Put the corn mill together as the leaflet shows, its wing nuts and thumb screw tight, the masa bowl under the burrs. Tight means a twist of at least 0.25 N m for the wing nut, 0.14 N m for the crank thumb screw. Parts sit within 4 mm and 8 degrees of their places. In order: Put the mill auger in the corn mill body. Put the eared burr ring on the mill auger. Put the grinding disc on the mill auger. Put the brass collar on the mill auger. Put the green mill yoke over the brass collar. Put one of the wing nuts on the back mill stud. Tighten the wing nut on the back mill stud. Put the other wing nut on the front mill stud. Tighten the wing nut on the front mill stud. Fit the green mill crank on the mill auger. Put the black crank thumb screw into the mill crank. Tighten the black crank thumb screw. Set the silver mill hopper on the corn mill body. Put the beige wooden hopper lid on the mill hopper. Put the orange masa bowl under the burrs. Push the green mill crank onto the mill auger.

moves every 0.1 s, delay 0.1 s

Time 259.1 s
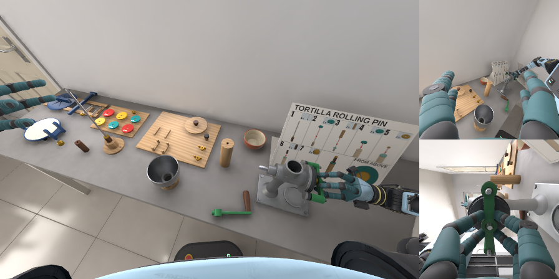C552 R590623296404501528501600500010t519487630i519513630m481513631r481487631e625558244 L408552315592507538539474411112t519566631i519434631m481434631r481566631e384591237

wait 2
Rt500506498i500488495m500488496r500513495
Rt500499500i500499500m500499500r500499500
Rt500498500i500502500m500502500r500498500
R498500500t500496500i500504500m500504500r500496500
Rt500491500i500509500m500509499r500490499
Ri500509500m500509499
Rt499494501i500506501m500506500r500493500
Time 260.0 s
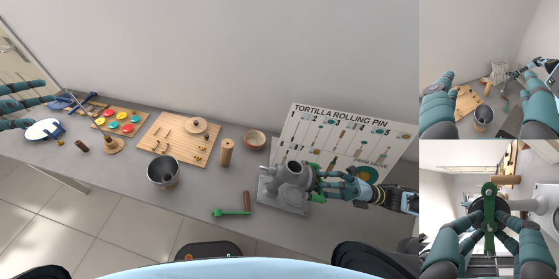C552 R590623297404501528501600500020t519482630i519518631m481518631r481482631e625558244 L408552315592507538539474411112t519566631i519434631m481434631r481566631e384591236

Ri500502500r500497500
R509499496
R525499492
R528486490502499493500
R514465492505497481500
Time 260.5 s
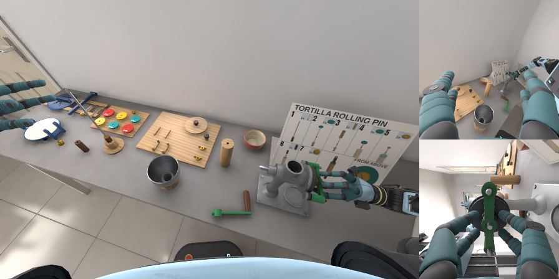C552 R592622296404501528501600500031t518476631i519524631m481524631r481476631e625558244 L408552315592507538539474411112t519566631i519434631m481434631r481566631e384591236

R490445497509494469500
R466434503512491462500
R448437509513488460500
R435446515514486461500
R427461520514484463500
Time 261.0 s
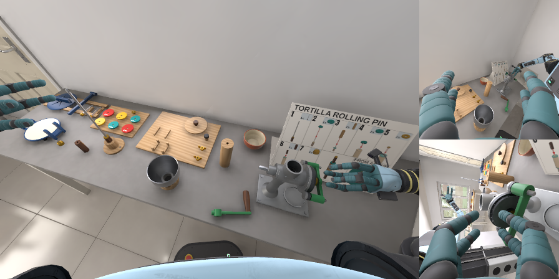C552 R588605295408533522536593511031t518476631i519524631m481524631r481475631e624539226 L408552315592507538539474411112t519566631i519434631m481434631r481566631e384591237

R421474522514483467500
R418487523514483470500
R416497522513482473500
R416506522512482476500
R417512524512482478500
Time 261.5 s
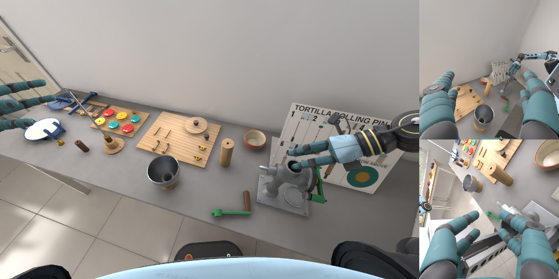C552 R559597304429570511568564536031t518476631i519524631m481524631r481475631e624535230 L408552315592507538539474411112t519566631i519434631m481434631r481566631e384591236

R419518527512483479500e479605598
R420522529513484480500
R421527530512484479500
R421532528511482478500
R424537528509481478500
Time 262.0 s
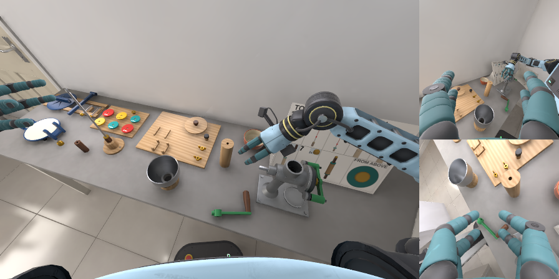C552 R529605314450587505570537561031t518476631i519524631m481524631r481475631e616570266 L408552315592507538539474412112t519566631i519434631m481434631r481566631e384591236

R428541528508479478500
R433546530507478478500
R439550533506477479500
R446553536505477480500
R454555538503478481500
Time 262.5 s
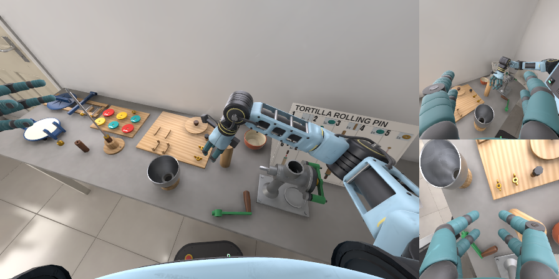C552 R502622327476597502557512581031t518476631i519524631m481524631r481475631e583581293 L408552315592507538539474412112t519566631i519434631m481434631r481566631e384591236

R464552536502480483500
R474545532502483486500
R484532523502488491500
R492518513502493495500
hold
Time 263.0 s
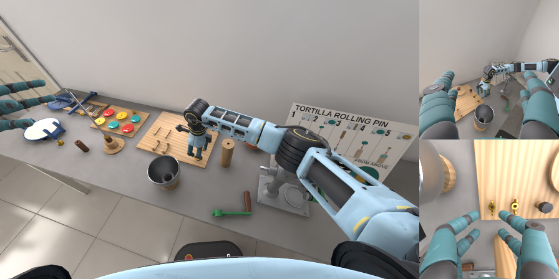C552 R489642341498600499536502593031t518476631i519524631m481524631r481475631e553579299 L408552315592507538539474412112t519566631i519434631m481434631r481566631e385591236

hold
hold
hold
hold
hold
R501500499
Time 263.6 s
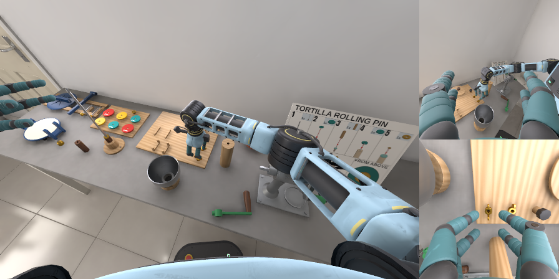C552 R488644343500600500533500594031t518476631i519524631m481524631r481475631e550579298 L408552315592507538539474411112t519566631i519434631m481434631r481566631e385591236

R502500499
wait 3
R500510498t500505500i500496500m500495500r500505500
R499520498500501500500
R499527498i500496500r500505500
R500526499t500504499i500495499m500494499r500506499
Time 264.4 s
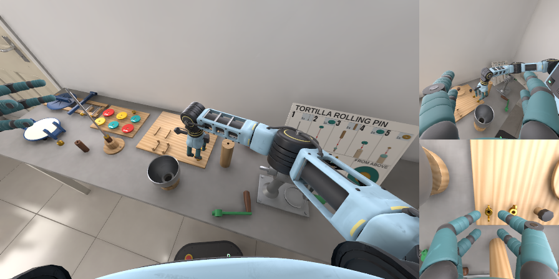C552 R488647343500600500533500594025t518480631i519521631m481521631r481478631e549580298 L408552315592507538539474411112t519566631i519434631m481434631r481566631e384591236

R501523499t500501500i500501500m500499500r500501500
R501519499500500501500i500500501
R502513499
Rt500499500
hold
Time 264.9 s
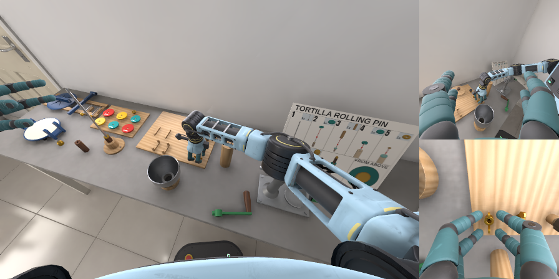C552 R488656343500600500534500594022t518482631i519520631m481518631r481481631e546582296 L408552315592507538539474411112t519566631i519434631m481434631r481566631e385591236

hold
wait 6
Rt500505500i500494499m500495500r500504500
hold
Rt500505500i500494500r500504500
Rt500505500i500495500m500495500r500504500
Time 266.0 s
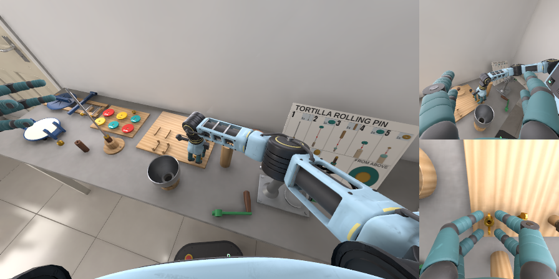C552 R488656343500600500534500594015t518484631i519516631m481516631r481483631e546583296 L408552315592507538539474411112t519566631i519434631m481434631r481566631e385591236

Rt500505500i500496500m500495500r500504500
Rt500505500i500495500r500504500
Rt500505500i500495500m500495500r500504500
Rt500505500i500495500m500495500r500504500
Rt501500500i500500499m500495500r500504500
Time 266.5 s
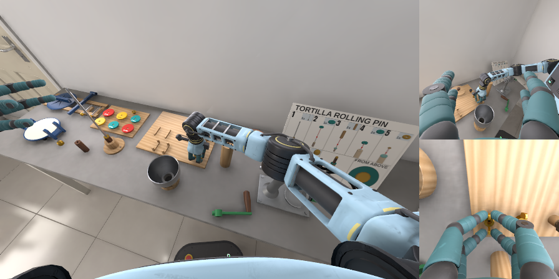C552 R488656343500600500534500594002t518491631i519510631m481509631r481489631e546583296 L408552315592507538539474411112t519566631i519434631m481434631r481566631e385591236

Rt500502499i500498499m500499500r500501500
Rt500507497i500489495m500491496r500509496
Rt500513494i500481491m500483491r500517491
Rt500516492i500476487m500478487r500522488
hold
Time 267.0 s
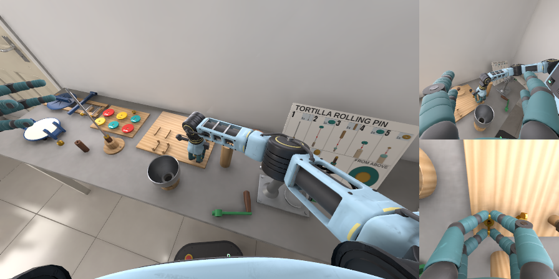C552 R488656343500600500534500594000t519493631i519509631m481507631r481491631e546583296 L408552315592507538539474411112t519566631i519434631m481434631r481566631e385591236

R502492499r500520489
R502481499t500514493m500480488
R503469499500503500500
R504460498500508501500
R508454496501517504500
